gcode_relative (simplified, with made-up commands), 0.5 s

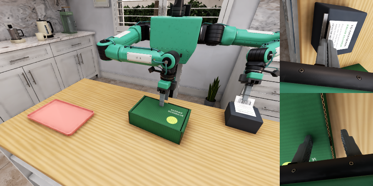R 556 50 82, 6 -1 -100, -99 16 -6, 56. L 431 422 105, 46 -6 -88, 88 -10 47, 0. Base. Camera 1108 124 471, -79 -29 -53, -35 94 0

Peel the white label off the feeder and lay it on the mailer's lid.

T2 G91 G1 X0.3 Y1.1 Z63.9 A0.0 B0.0 C0.0 S0.3
